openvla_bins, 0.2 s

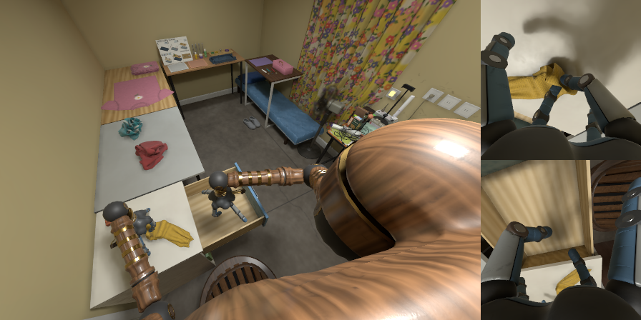R -93 262 894, 0 62 78, -55 66 -52, 54, tips 0 -37 179, 140 0 163, 0 37 179, -146 0 157. L -501 383 870, 1 62 78, -94 27 -20, 2, tips 0 12 179, 115 0 177, 0 -10 179, -123 0 175. Base. Camera 1754, 0 -62 -79

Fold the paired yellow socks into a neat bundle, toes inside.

128 128 128 128 128 128 70 128 128 128 128 128 128 128 128 128 128 128 128 119 136 137 128 128 128 0 128 128 128 128 128 128 128 128 128 128 128 128 128 128 128
